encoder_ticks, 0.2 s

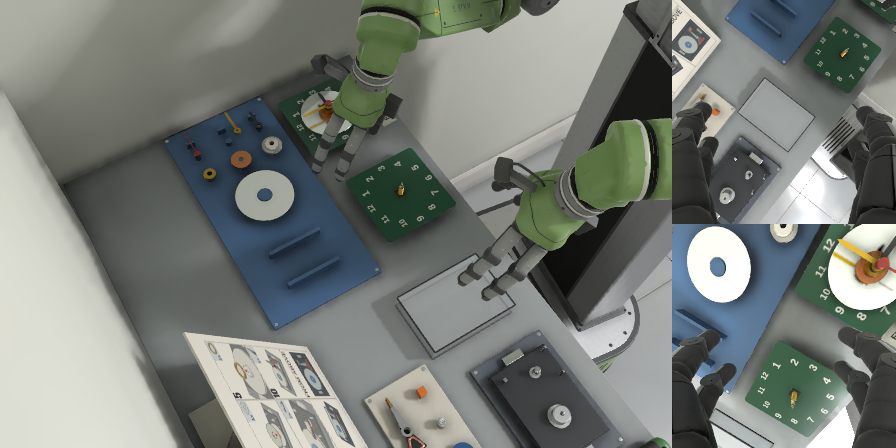R joints -16 -26 45 95 131 127 -69, 429 -113 98, 21 0 -98, -76 -63 -16, 108, tips 18 -66 147, 18 58 147, -18 57 147, -18 -57 147. L joints 11 -37 41 130 132 160 156, 346 164 212, 31 -29 -91, -71 -70 -2, 126, tips 18 74 147, 18 -74 147, -18 -74 147, -18 74 147. Torso joints 789. Base. Camera 718 499 1054, -20 -45 -87, -92 39 1
1865,1749,2558,3127,3541,3495,1263,108,18,-66,147,18,58,147,-18,57,147,-18,-57,147,2177,1633,2509,3527,3546,3871,3820,126,18,74,147,18,-74,147,-18,-74,147,-18,74,147,789,0,0,2048

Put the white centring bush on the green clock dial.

1921,1741,2528,3150,3613,3353,1125,89,18,-55,147,18,47,147,-18,45,147,-18,-45,147,2177,1633,2509,3527,3546,3871,3820,126,18,74,147,18,-74,147,-18,-74,147,-18,74,147,789,0,0,2048
